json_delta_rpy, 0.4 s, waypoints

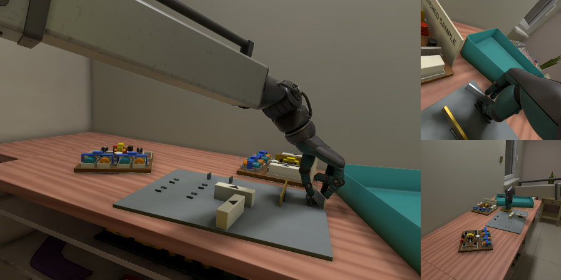R 593 -681 34, -1 0 -100, 4 -100 0, 17, tips 15 32 122, 24 63 123, 6 64 123, -8 31 78, -18 32 70. Base. Camera -6 -466 244, 98 7 -18, 8 -99 6

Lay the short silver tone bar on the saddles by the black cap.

{"arm": {"position": {"x": 0.0, "y": 0.0, "z": 0.1}, "grip": 0.04, "thumb": {"thumb_x": 0.1, "thumb_y": 7.6, "thumb_z": -0.4}, "index": {"index_x": 0.0, "index_y": -6.0, "index_z": -1.0}, "middle": {"middle_x": 0.0, "middle_y": -7.4, "middle_z": 0.3}, "ring": {"ring_x": 0.0, "ring_y": -0.1, "ring_z": -0.5}, "little": {"little_x": 0.3, "little_y": -0.1, "little_z": 0.5}}, "base": {"forward": 0.0, "left": -0.1, "turn_left": 0.0}}
